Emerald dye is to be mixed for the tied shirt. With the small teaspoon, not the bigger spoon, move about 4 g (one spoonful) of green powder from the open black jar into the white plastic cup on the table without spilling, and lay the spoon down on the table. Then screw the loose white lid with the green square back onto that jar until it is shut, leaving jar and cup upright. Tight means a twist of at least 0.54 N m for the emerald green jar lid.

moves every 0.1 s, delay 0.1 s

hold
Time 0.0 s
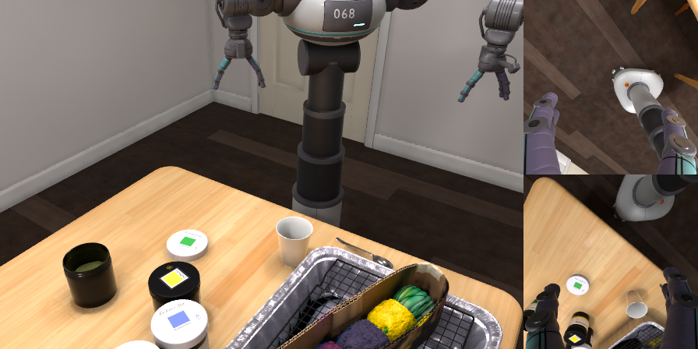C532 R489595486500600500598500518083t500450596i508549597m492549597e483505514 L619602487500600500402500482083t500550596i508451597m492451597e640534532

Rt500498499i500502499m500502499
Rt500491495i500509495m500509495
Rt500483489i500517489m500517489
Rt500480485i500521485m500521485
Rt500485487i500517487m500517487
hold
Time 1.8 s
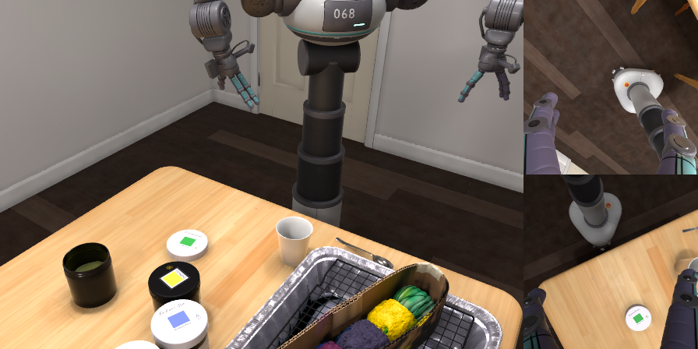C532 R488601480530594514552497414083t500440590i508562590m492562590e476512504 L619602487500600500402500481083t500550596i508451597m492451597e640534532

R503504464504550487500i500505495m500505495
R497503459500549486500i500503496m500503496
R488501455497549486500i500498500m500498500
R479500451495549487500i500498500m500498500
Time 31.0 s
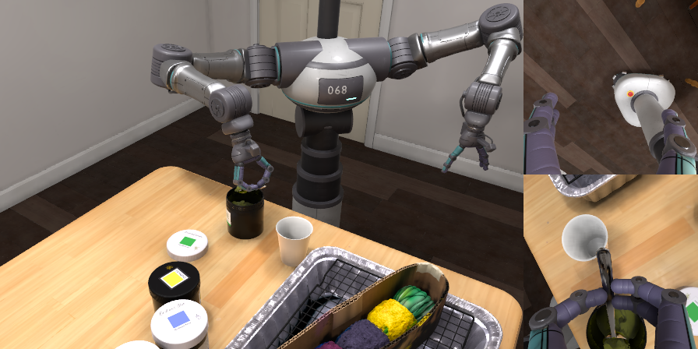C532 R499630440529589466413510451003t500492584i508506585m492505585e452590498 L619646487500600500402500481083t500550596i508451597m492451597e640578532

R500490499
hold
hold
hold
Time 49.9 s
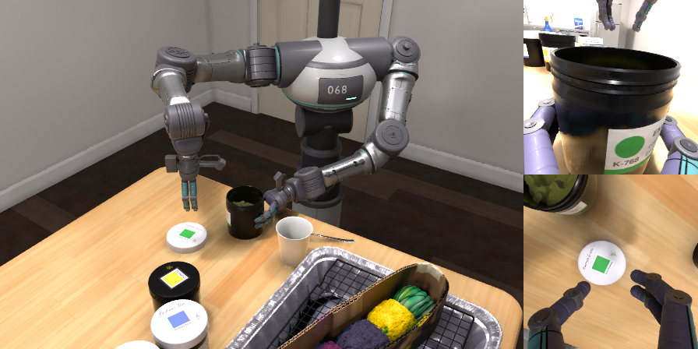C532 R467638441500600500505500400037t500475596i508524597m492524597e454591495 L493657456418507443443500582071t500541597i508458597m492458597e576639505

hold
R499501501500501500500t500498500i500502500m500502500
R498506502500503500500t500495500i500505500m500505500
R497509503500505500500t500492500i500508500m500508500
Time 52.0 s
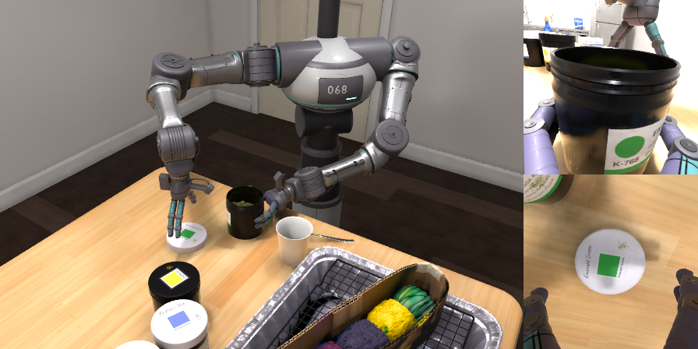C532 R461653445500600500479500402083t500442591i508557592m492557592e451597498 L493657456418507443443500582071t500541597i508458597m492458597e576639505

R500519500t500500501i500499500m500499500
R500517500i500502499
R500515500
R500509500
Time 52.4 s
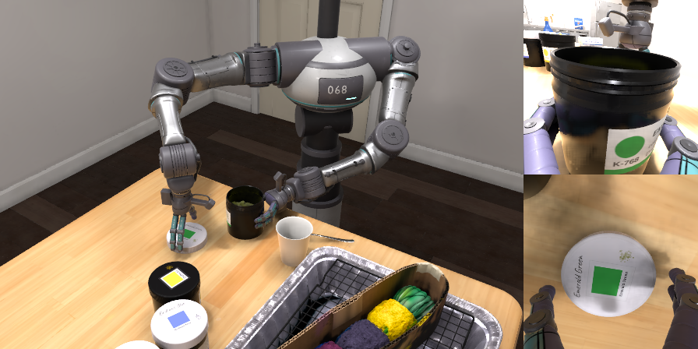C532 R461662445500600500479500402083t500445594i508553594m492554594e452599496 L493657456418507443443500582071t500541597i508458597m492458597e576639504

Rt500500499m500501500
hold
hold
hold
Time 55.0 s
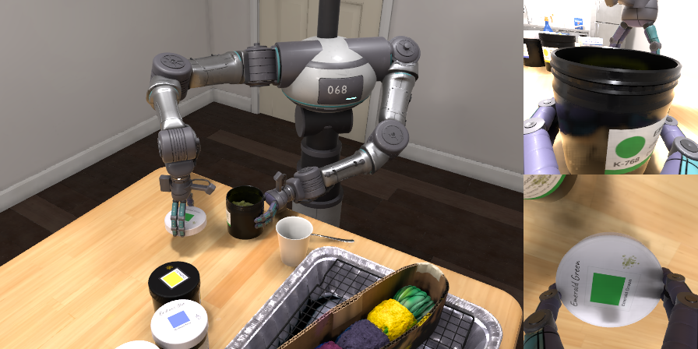C532 R462650445500600500487500401079t500453597i508543597m492543597e451596498 L493657456418507443443500582071t500542596i508459597m492459597e576639505

R525472509500484500500
R538489512500484500500
R544499514501484500500
R544503515501485500500
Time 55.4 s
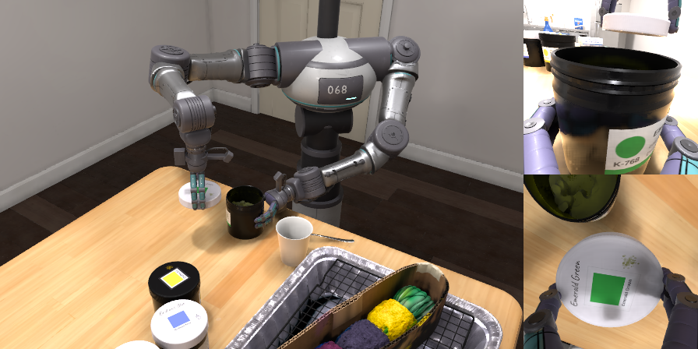C532 R472638448500600499511499401079t500453597i508543597m492543597e450592500 L493657456418507443443500582071t500542596i508459597m492459597e576639505

R536504513500488500500
R526503509500491499500
R514501504500495499500
R505500502
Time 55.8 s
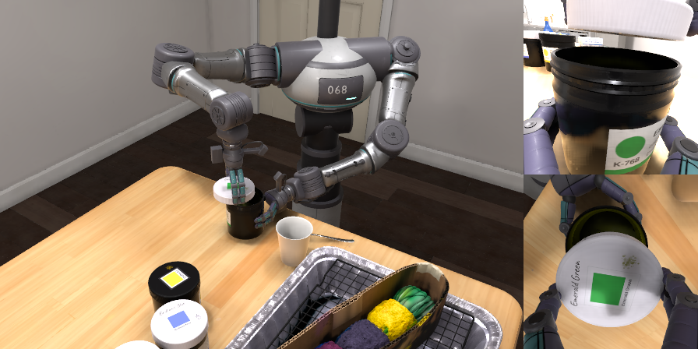C532 R487639453500600500529500404079t500453597i508543597m492543597e453590497 L493657456418507443443500582071t500542596i508459597m492459597e576639505

hold
hold
hold
R502500500
R504501500
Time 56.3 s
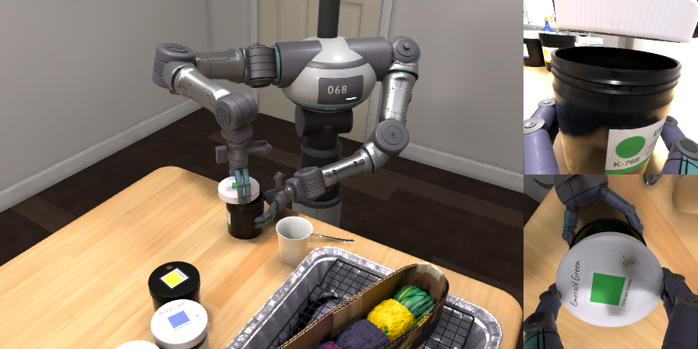C532 R489639454500600500531500405079t500453597i508543597m492543597e453590496 L493657456418507443443500582071t500542596i508459597m492459597e576639504

R504502501
R504502502
R504502502
R505502501
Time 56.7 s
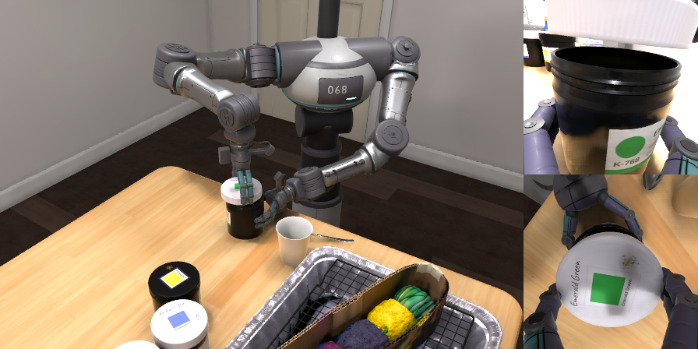C532 R490640454500600500530500405079t500453597i508543597m492543597e454589496 L493657456418507443443500582071t500542596i508459597m492459597e576639504

R505502501
R504502501
R502503501
R501504501
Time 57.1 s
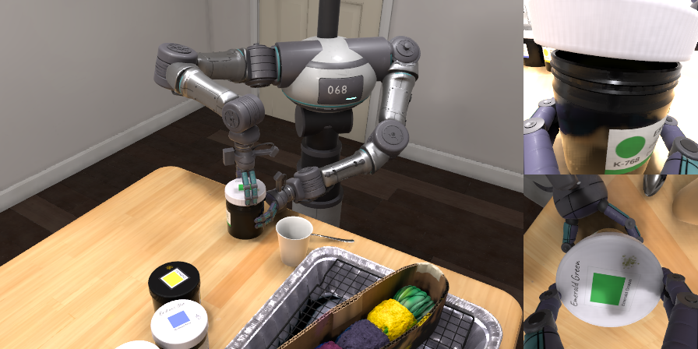C532 R492641455500600500530500405079t500453597i508543597m492543597e455589495 L493657456418507443443500582071t500542596i508459597m492459597e576639505

R500504500
R500503500
R500504500
R500505500
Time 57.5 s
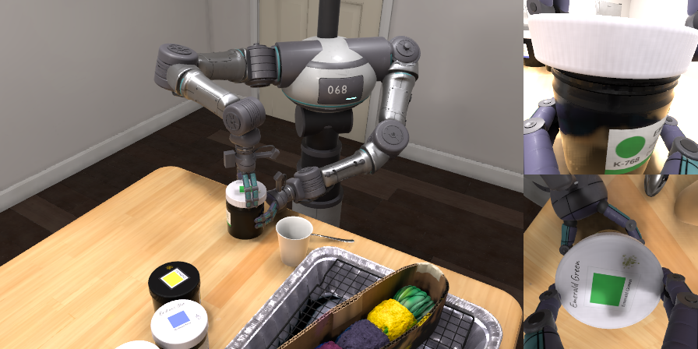C532 R492642455500600500530500405079t500453597i508543597m492543597e455590495 L493657456418507443443500582071t500542596i508459597m492459597e576639505

R500499500
hold
Rt500542499i500465498
hold
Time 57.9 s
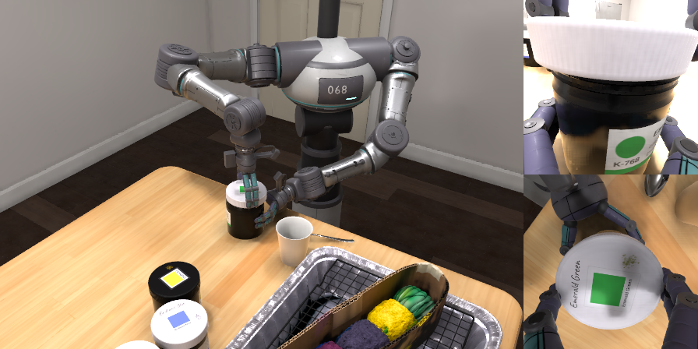C532 R493642455500600500530500405079t500454597i508544597m492543597e455590494 L493657456418507443443500582071t500542596i508459597m492459597e576639505

hold
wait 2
R499499501
hold
R499499502
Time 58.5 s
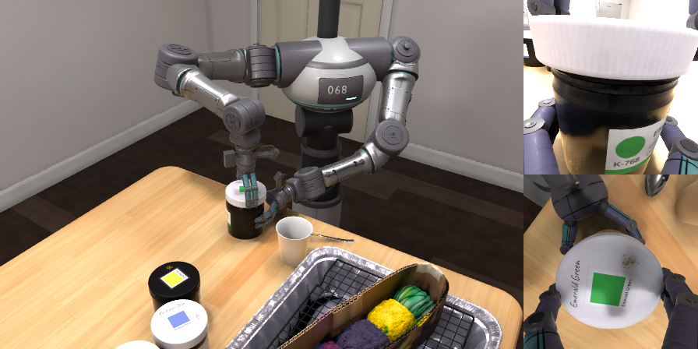C532 R492642455500600500530500405079t500454597i508543597m492543597e455590495 L493657456418507443443500582071t500542596i508459597m492459597e576639505

hold
R500501501
R500503501
R500504501
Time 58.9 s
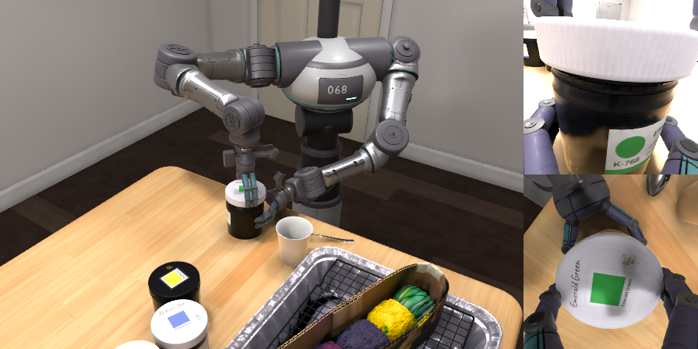C532 R492642455500600500530500405079t500454597i508543597m492543597e454590495 L493657456418507443443500582071t500542596i508459597m492459597e576639504

R500504500
R500503500
R500503500
R500504500
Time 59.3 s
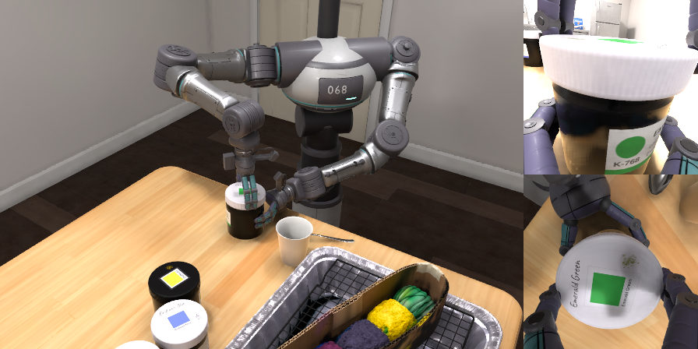C532 R492644455500600500530500405079t500454597i508543597m492543597e454590495 L493657456418507443443500582071t500542596i508459597m492459597e576639505

R500504501 Lt500457491i500536495m500536495
R500500500
hold
hold
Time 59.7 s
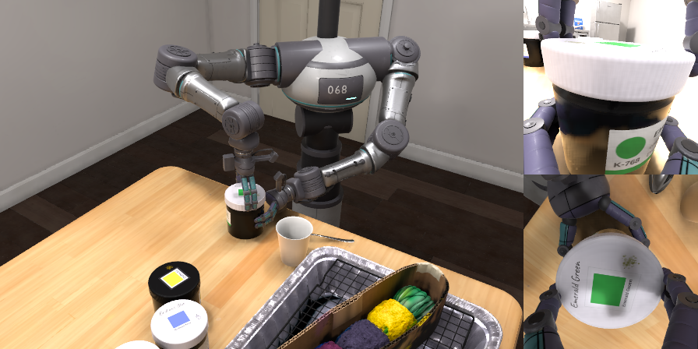C532 R492644455500600500530500405079t500454597i508544597m492544597e454591495 L493657456418507443443500582071t500542596i508459597m492459597e577639505

hold
hold
hold
hold
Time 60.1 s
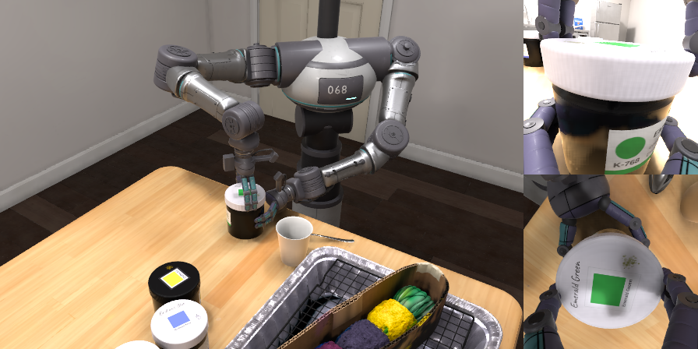C532 R492644455500600500531500405079t500454597i508544597m492544597e455591495 L493657456418507443443500582071t500542596i508459597m492459597e577639504

hold
hold
hold
hold
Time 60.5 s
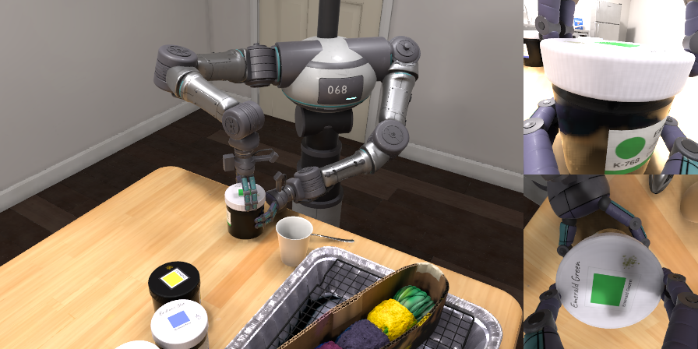C532 R492644455500600500531500405079t500454597i508544597m492544597e455591495 L493657456418507443443500582071t500542596i508459597m492459597e577639505

hold
hold
hold
hold
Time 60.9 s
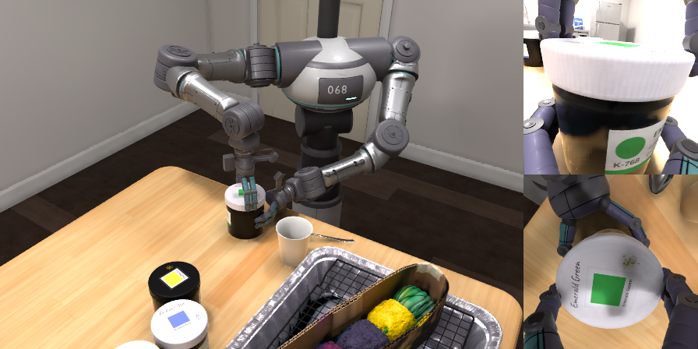C532 R492644455500600500531500405079t500454597i508544597m492544597e455591495 L493657456418507443443500582071t500542596i508459597m492459597e577639505

hold
hold
hold
hold
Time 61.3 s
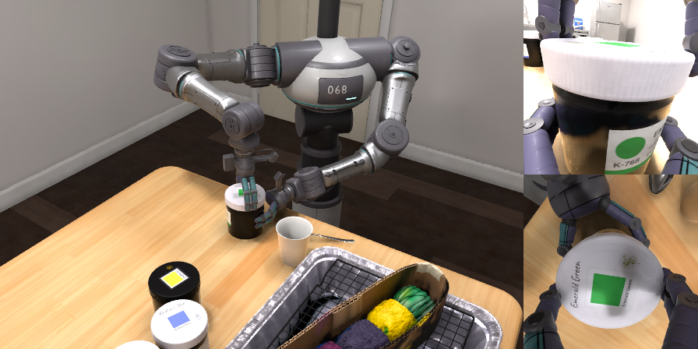C532 R492644455500600500531500405079t500454597i508544597m492544597e455591495 L493657456418507443443500582071t500542596i508459597m492459597e577639504

hold
Rt500541500i500464498m500465498
hold
hold
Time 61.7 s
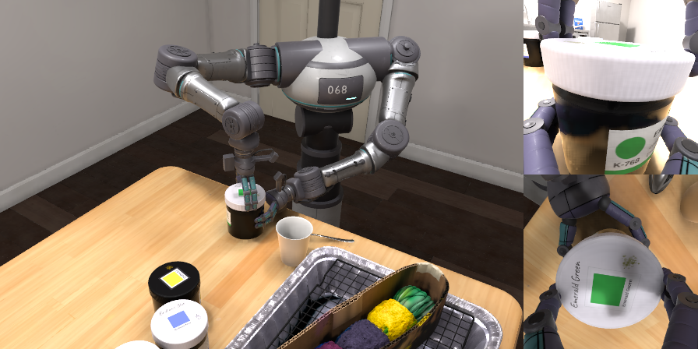C532 R492644455500600500531500405079t500454597i508544597m492543597e455591495 L493657456418507443443500582071t500542596i508459597m492459597e577639504

R500500501
hold
hold
hold
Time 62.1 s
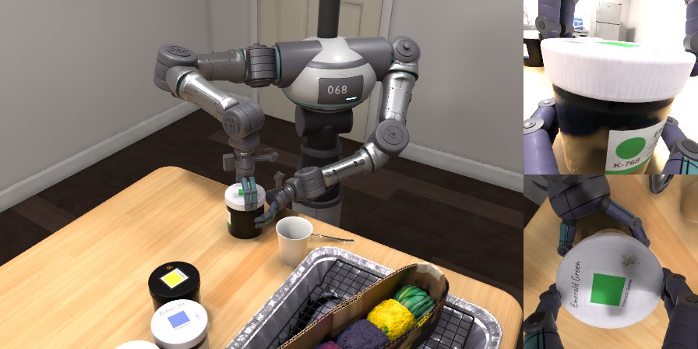C532 R492644455500600500530500405079t500454597i508544597m492543597e454591495 L493657456418507443443500582071t500542596i508459597m492459597e577639504

hold
hold
hold
hold
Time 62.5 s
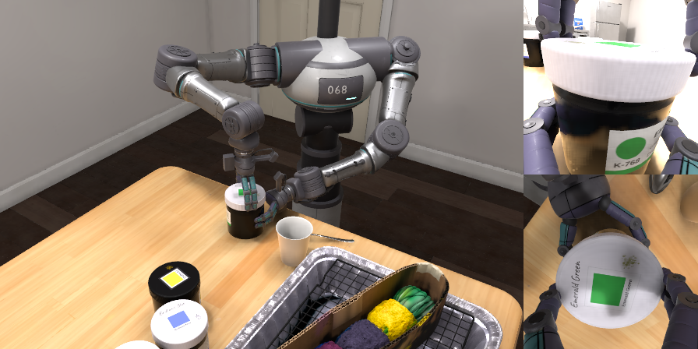C532 R492644455500600500530500405079t500454597i508544597m492543597e454591495 L493657456418507443443500582071t500542596i508459597m492459597e577639504

hold
hold
hold
hold
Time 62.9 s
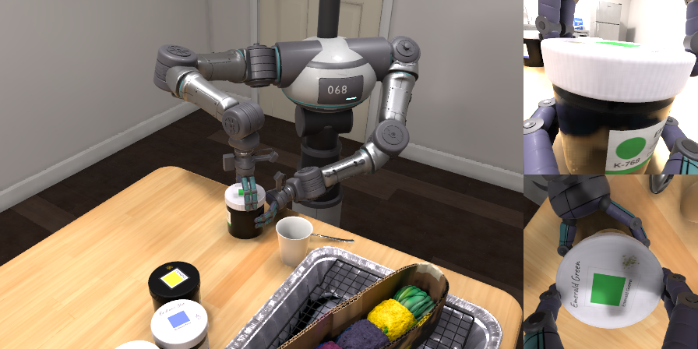C532 R492644455500600500530500405079t500454597i508544597m492543597e454591495 L493657456418507443443500582071t500542596i508459597m492459597e577639504

hold
hold
hold
hold
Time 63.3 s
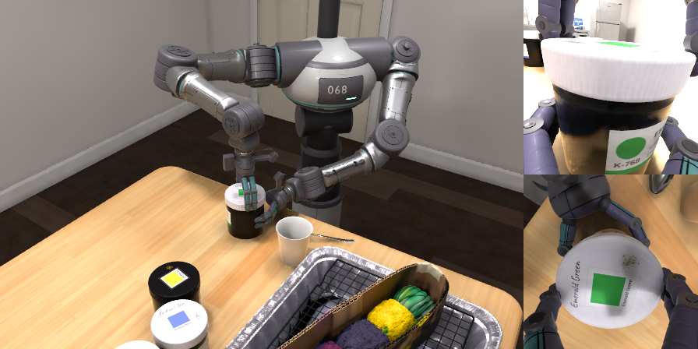C532 R492644455500600500530500405079t500454597i508544597m492543597e454591495 L493657456418507443443500582071t500542596i508459597m492459597e577639504

R501500501500511500500
R500500500500524500500
R500500500500538500500
R500501500500549500500
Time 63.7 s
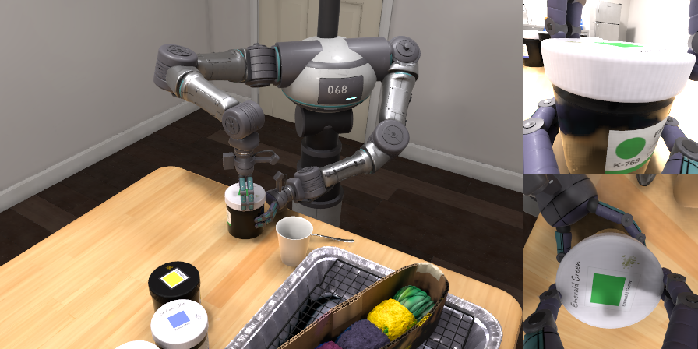C532 R492644455500600500507500400079t500454597i508543597m492543597e455590495 L493657456418507443443500582071t500542596i508459597m492459597e577639504

R500501501500554500500
R499500501499556500500
R499500500499556500500
R499501500500555500500
